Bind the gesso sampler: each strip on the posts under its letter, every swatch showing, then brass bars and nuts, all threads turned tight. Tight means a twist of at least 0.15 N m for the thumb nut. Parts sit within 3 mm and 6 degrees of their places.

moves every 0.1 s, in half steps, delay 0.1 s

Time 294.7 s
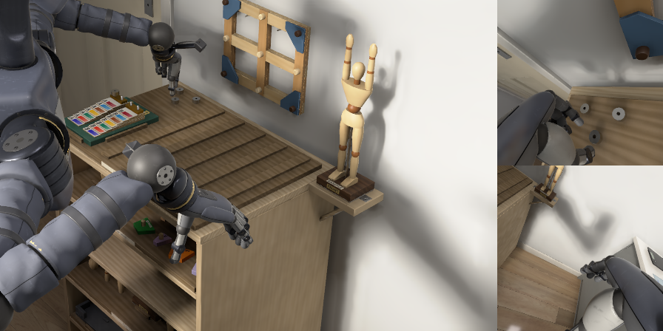C532 R489714530500600500584500554096t515488623i521606624m504606625r487607622l472604602e414693465 L458762773501600499498499400020t515478624i515429626m507457574r490460566l478461560e378702738

L501514498
hold
L500502500
hold
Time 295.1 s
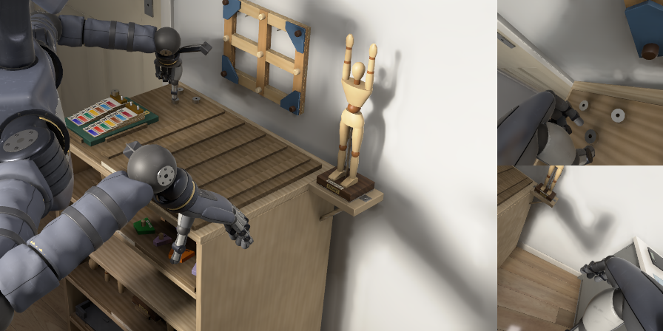C532 R489714530500600500584500554096t515488623i521606624m504606625r487607622l472604602e414693465 L458764773500600500503500400020t515478624i515429626m507457574r490460566l478461560e379705737

L500502500
L499500498500498500500
L499500502500486500500
L499500504500468500500
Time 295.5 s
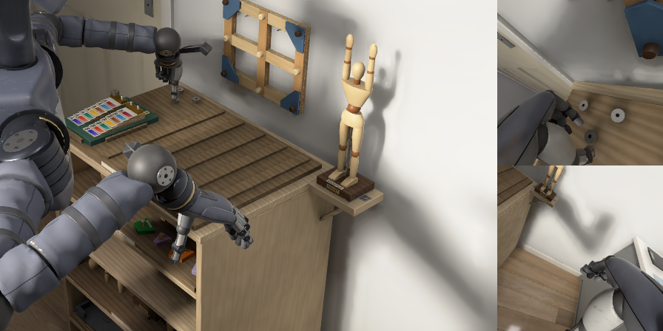C532 R489714530500600500584500554096t515488623i521606624m504606625r487607622l472604602e414693465 L458764773500600500505500400020t515478624i515429626m507457574r490460566l478461560e380707737

L501500504500470500500
hold
hold
hold
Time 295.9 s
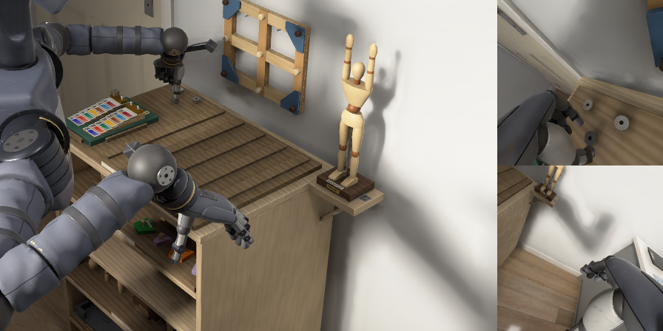C532 R489714530500600500584500554096t515488623i521606624m504606625r487607622l472604602e414693465 L458764774500600500521500402020t515478624i515429626m507457574r490460566l478461560e383712736

hold
L500512500
L500522500
L499524498
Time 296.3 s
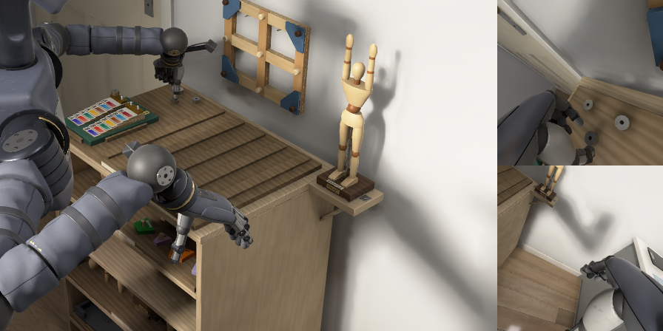C532 R489714530500600500584500554096t515488623i521606624m504606625r487607622l472604602e414693465 L458766774500600500521500402020t515478624i515429626m507457574r490460566l478461560e383713735

L500520500
L500514500
L500508500
hold
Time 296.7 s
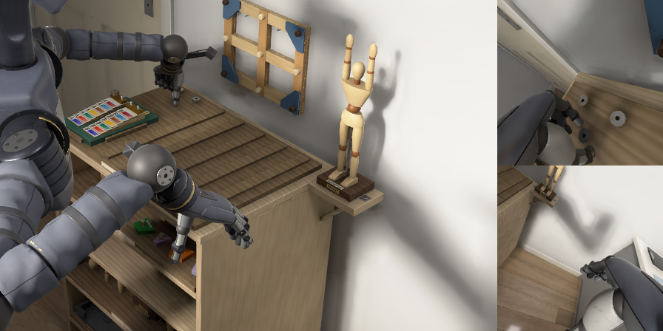C532 R489714530500600500584500554096t515488623i521606624m504606625r487607622l472604602e414693465 L458770774500600500521500402020t515478624i515429626m507457574r490460566l478461560e383715735

hold
hold
Lt500495500i500506500
hold
Lt500495500i500506500
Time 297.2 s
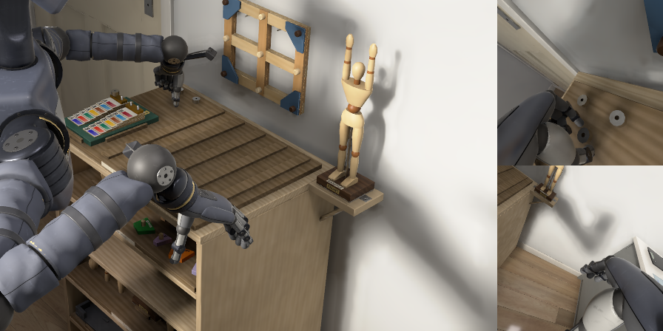C532 R489714530500600500584500554096t515488623i521606624m504606625r487607622l472604602e414693465 L458770774500600500521500402014t515474624i515433626m507457574r490460566l478461560e383715735

Lt500496500i501506500
Lt500496500i501506500
Lt500496500i501507500
Lt500496499i500505498
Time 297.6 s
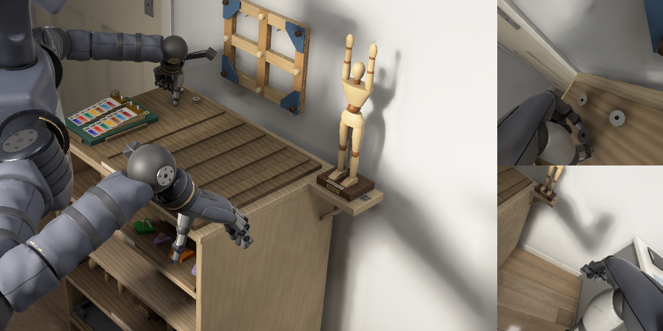C532 R489714530500600500584500554096t515488623i521606624m504606625r487607622l472604602e414693465 L458770774500600500521500402009t515472625i516438626m507457574r490460566l478461560e383715735

Lt501491497i501509496m500500498r500500498l501499498
L500502500t501485495i502513494m500500497r500500497
Lm500500497r500500497l501499497
Lt501485496i502513496m500500497r500500497
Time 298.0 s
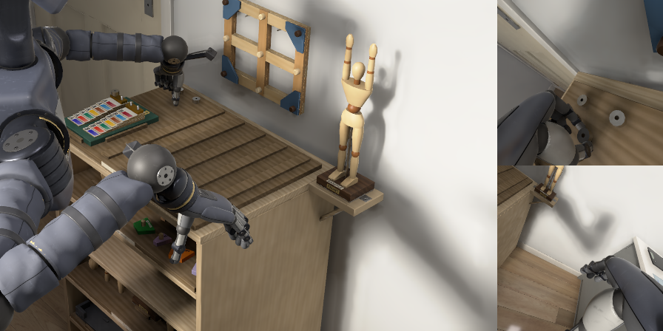C532 R489714530500600500584500554096t515488623i521606624m504606625r487607622l472604602e414693465 L458770774500600500521500402008t515470624i516439625m507457571r490460563l479460557e383715735

Lt502486496m500500497r500500497l500500498
Lm500500497r500500497l500500498
hold
Lm500500497r500499497l500499498
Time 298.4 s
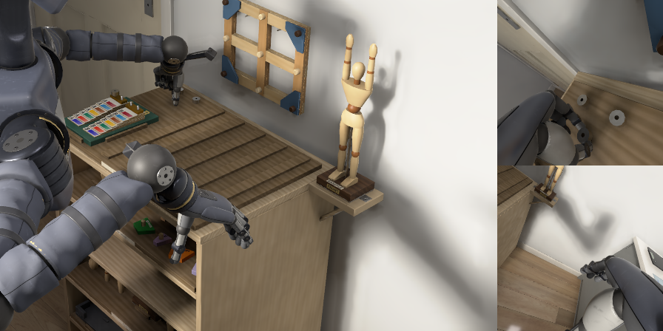C532 R489714530500600500584500554096t515488623i521606624m504606625r487607622l472604602e414693465 L458770774500600500521500402008t515470624i516439625m507456568r490460560l479460555e383715735

L500488500
L500470500m500500497r500499497l500499498
L494446493
L487426483500504500500i502514495m500499498r500499498l500499498
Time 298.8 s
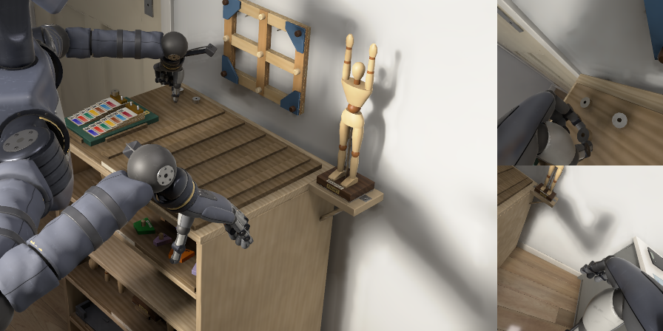C532 R489714530500600500584500554096t515488623i521606624m504606625r487607622l472604602e414693465 L458764773500600500521500402008t515470624i516439625m507456565r490459557l478459552e382712736

L479428473500508500500
L474452462500510500500e469384515
Re500500500 L472470454500510500500m500499499r499499500e482336509
L465480446500510500500e494326495
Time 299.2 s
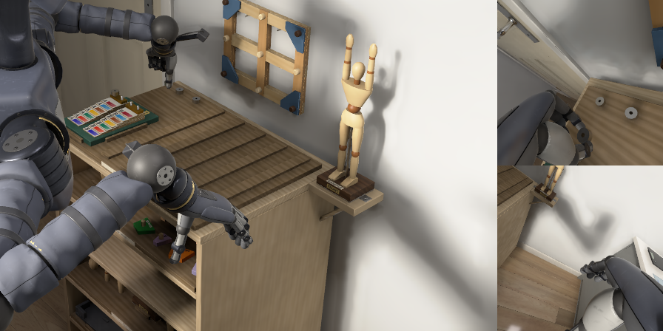C532 R489714530500600500584500554096t515488623i521606624m504606625r487607622l472604602e414693465 L452753766500600501514501401008t515470624i515439625m507455563r490458556l478458551e377687739

L453490432498512501500
L442496423498514501500
L440504422498512501500
L446510430498510501500
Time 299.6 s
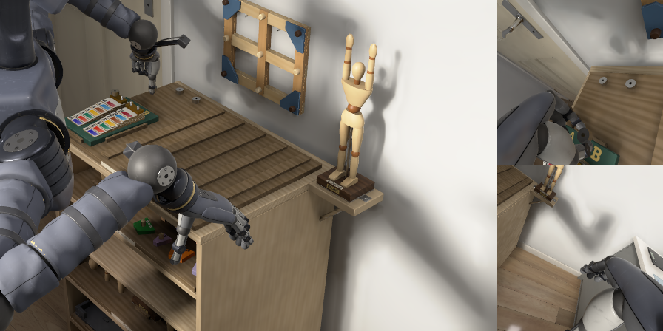C532 R489714529500600500584500554096t515488623i521606624m504606625r487607622l472604602e414693465 L441752750500600501505501400009t515470624i515439625m507455563r490458556l478458551e374661734

L464518450498508501500
L481520470498506501500
L492512488
hold
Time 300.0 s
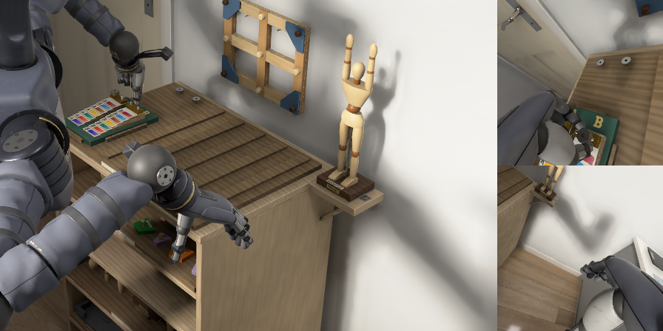C532 R489714530500600500584500554096t515488623i521606624m504606625r487607622l472604602e414693465 L436755742500600500500500400009t515470624i515439625m507455563r490458556l478458551e373658733

hold
L500502500
L500504500
L501506502
L501506502
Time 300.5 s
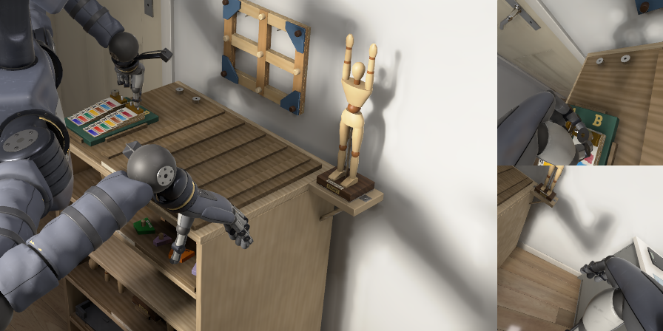C532 R489714530500600500584500554096t515488623i521606624m504606625r487607622l472604602e414693465 L436756742500600500500500400009t515470624i515439625m507455563r490458556l478458551e373659733

L500504500
L500502500
L500504500
L500506500
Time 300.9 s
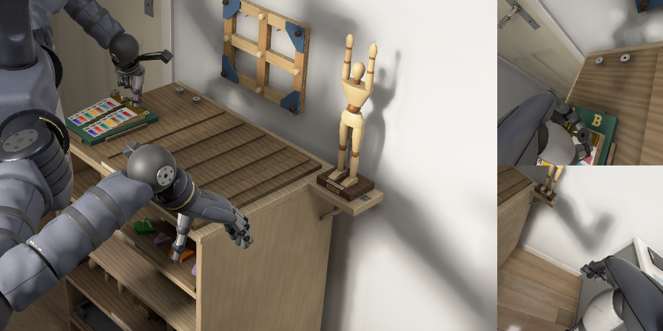C532 R489714530500600500584500554096t515488623i521606624m504606625r487607622l472604602e414693465 L436757742500600500500500400009t515470624i515439625m507455563r489458556l478458551e374660733

hold
L500500500
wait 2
L500500500
L500502500
L500504500
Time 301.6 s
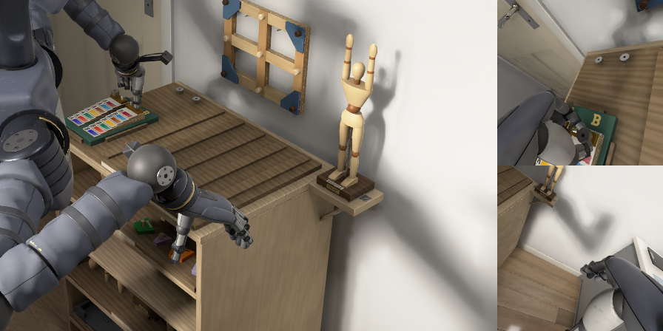C532 R489714530500600500584500554096t515488623i521606624m504606625r487607622l472604602e414693465 L436757742500600500500500400009t515470624i515439625m507455563r490458556l478458551e374660734

L500504500500508500500
L502502501502546499500
L504500501502588499500
L502498499500608500500
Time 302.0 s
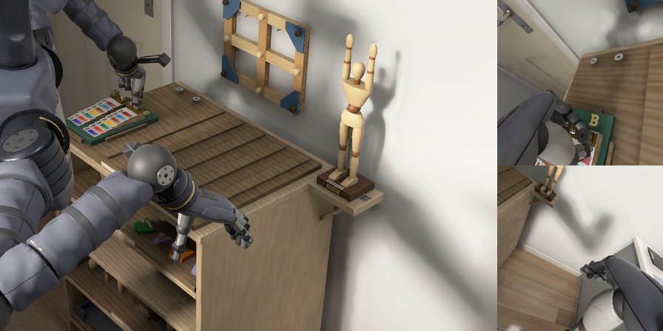C532 R489714530500600500584500554096t515488623i521606624m504606625r487607622l472604602e414693465 L436758743500600500477500403009t515471624i516440625m507455563r489458556l478458551e372653730

L502498499500612500500
L502498499500610500500
L501498498499610498500
L499500498498612499500
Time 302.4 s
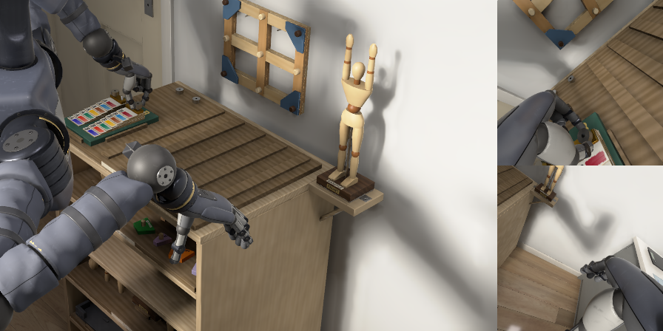C532 R489714530500600500584500554096t515488623i521606624m504606625r487607622l472604602e414693465 L436758742500600501412500452009t516471624i516440625m507455563r489458556l478458551e366647725

L499500498498612501500
L499500496500610500500e495542520
L499500498500610500500
L499500498498610501500
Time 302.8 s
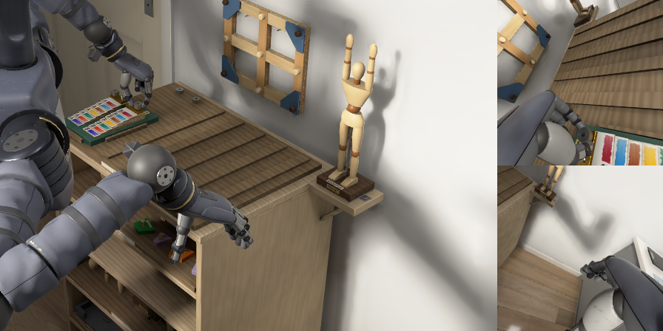C532 R489714530500600500584500554096t515488623i521606624m504606625r487607622l472604602e414693465 L436758742500600501410500543008t516470624i515439625m507455563r489458556l478458551e365656729

L499500498498610501500
L499500498498612501500
L498500499499604502500
L498500501499562502500
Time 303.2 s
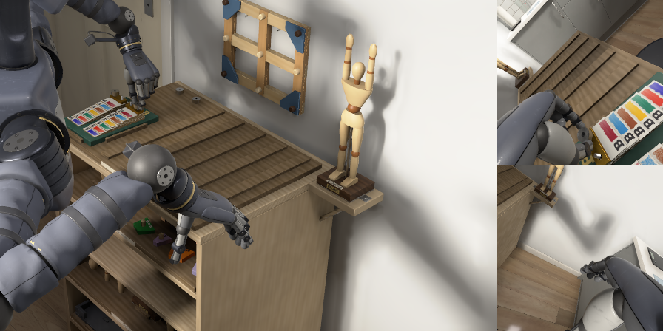C532 R489714530500600500584500554096t515488623i521606624m504606625r487607622l472604602e414693465 L436758742501600500462500592008t516470624i515438625m507455563r489458556l478458551e372671736

L498500501501520502500
hold
L498498499500500500500
hold
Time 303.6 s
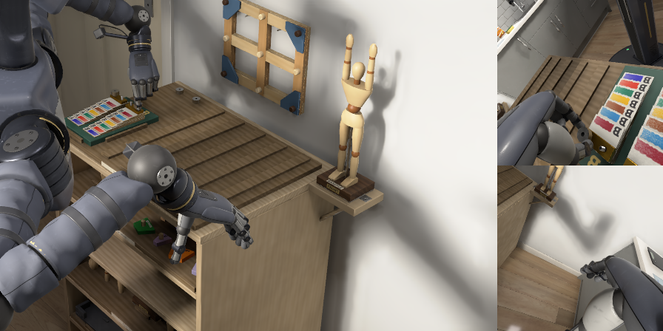C532 R489714529500600500584500554096t515488623i521606624m504606625r487607622l472604602e414693465 L436758742500600501479500598008t516469624i515438625m507455563r489458556l478458551e373674737

L498500501
Lt500491498i502511497
L500500500t500497499i501504499
L502500499500490500500t500501500i500499500
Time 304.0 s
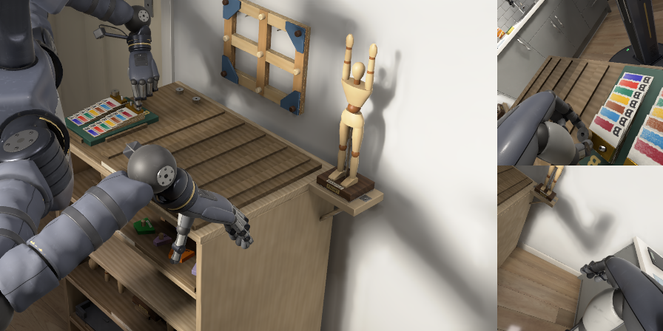C532 R489714529500600500584500554096t515488623i521606624m504606625r487607622l472604602e414693465 L436758742500600500479500598008t516469624i515438626m507455563r489458556l478458551e373674737

L502500499498452501500t500502500i500498500e482466489
L502500499500412500500t500503500i499497500
L499498498500392500500i500498500
L498498499500388500500
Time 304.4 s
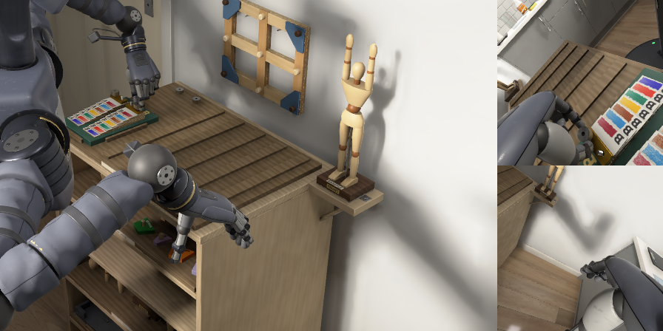C532 R489714530500600500584500554096t515488623i521606624m504606625r487607622l472604602e414693465 L436758742500600500440500580013t516472624i515435626m507455563r489458556l478458551e368662733

L498500501500386500500i500499500m500500502r500501501l500501501
L499500502500388500500m500501505r500501504l500500503
L498500501499388498500i500499500m500500506l501502505
L500500500502388499500m499501507r500501507l501501503
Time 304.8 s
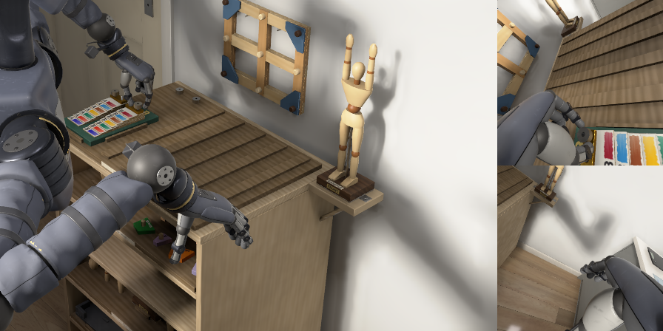C532 R489714530500600500584500554096t515488623i521606624m504606625r487607622l472604602e414693465 L436758742500600500400500507014t516473624i515433626m507455566r490459559l478459553e364650726

L500500500502390499500t500501501l501502503
L500500500502390499500m500501504r500501504l501501503e535484504
L501500502500390500500m500500502
L499500502500390500500m500500502r500500501l500500502
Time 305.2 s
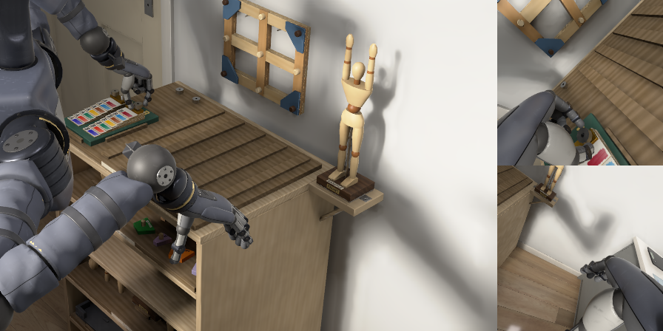C532 R489714529500600500584500554096t515488623i521606624m504606625r487607622l472604602e414693465 L436758742500600500428500431015t515474625i515433626m506456572r490460565l479461558e371647727

L498502501501390502500r500500501
L498502499501398502500l500500501
L499500498501436502500e514558527
L502500499
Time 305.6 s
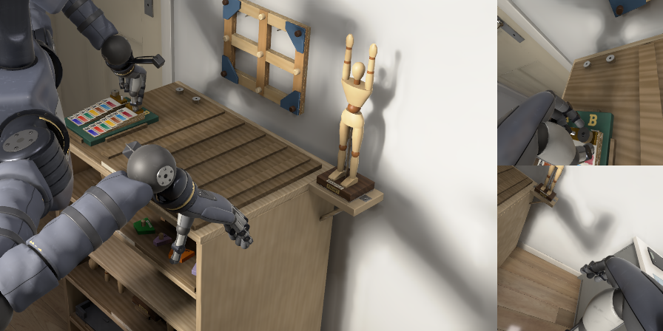C532 R489714530500600500584500554096t515488623i521606624m504606625r487607622l472604602e413693465 L435758742500600500496500400015t515474625i515433626m506456574r490460566l478461559e374660733

hold
hold
hold
hold
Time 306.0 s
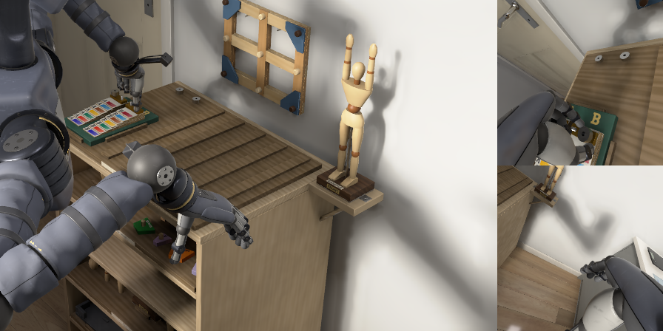C532 R489714529500600500584500554096t515488623i521606624m504606625r487607622l472604602e414693465 L435758742500600500500500400015t515474625i515433626m506456574r490460566l478461559e375660734

hold
L502500501
hold
hold
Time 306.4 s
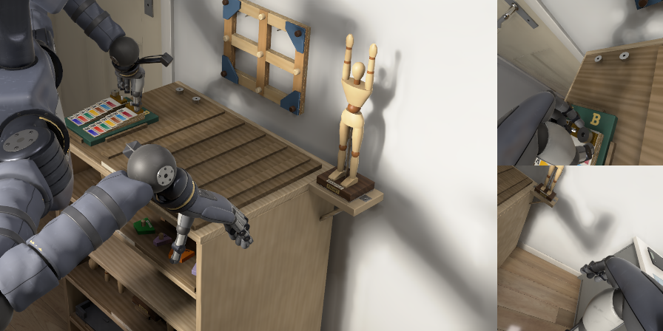C532 R489714530500600500584500554096t515488623i521606624m504606625r487607622l472604602e414693465 L436758742500600500500500400015t515474625i515433626m506456574r490460566l478461559e375660734

hold
Lt500493500i500506500
hold
Lt499498500i500506500
Lt500494498i501505498
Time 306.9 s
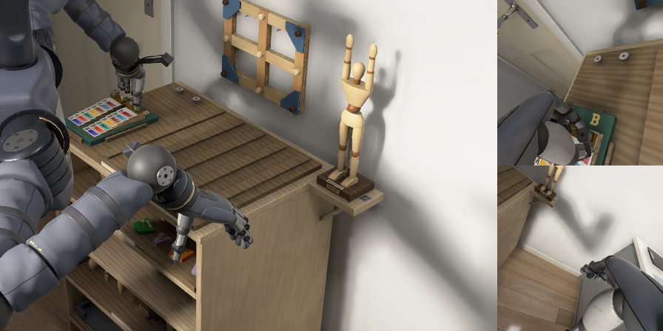C532 R489714530500600500584500554096t515488623i521606624m504606625r487607622l472604602e414693465 L436758742500600500500500400010t515472625i515437626m506456574r490460566l478461559e375660734

L501500502500502500500t501486496i502512496m500500498r500500498l501500499
L501500502500510500500t502479493i503518493m500500497r500500497l501500497
L501500502499548498500t502477492i503519493m500500497
L502500501501588498500m500500497r500500497l501500497
L502498501502606499500m500500497r500500497
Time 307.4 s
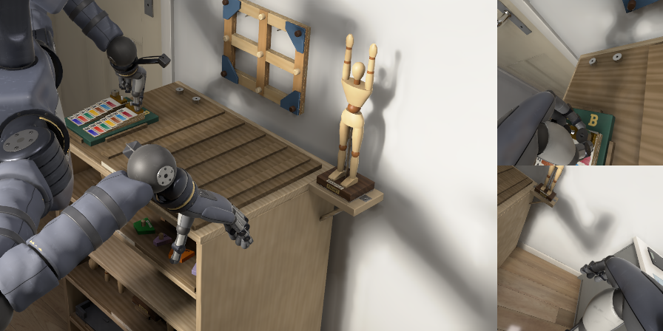C532 R489714530500600500584500554096t515488623i521606624m504606625r487607622l472604602e414693465 L436759743500600500475500403008t515471625i516439625m506456571r490460563l479461556e373652730

L501498502500610500500m500500497l500499498
L501498502500612500500m500500497r500500497l500500498
L501498502500612500500
L501498502500612500500m500500497r500499497l500499498
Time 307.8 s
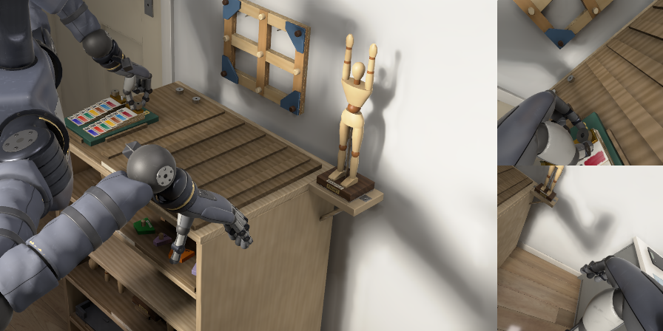C532 R489714530500600500584500554096t515488623i521606624m504606625r487607622l472604602e414693465 L436759742500600500408500461008t516470625i516439625m507456567r490460559l479461554e366647725

L501498502500612500500
L502500499500612500500m500500497r500499498
L502500499500612500500m500499498r500499499l500499499e507558529
L502498499500612500500
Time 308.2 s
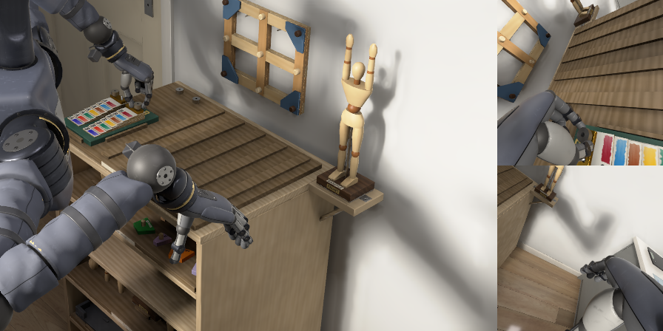C532 R489714530500600500584500554096t515488623i521606624m504606625r487607622l472604602e413693465 L436759742500600501410500543008t516470625i516439625m507456564r490459557l478459552e365657730

L502498501498612501500
L502500499498612501500r500499499
L500498500500604500500
L501498502500564500500
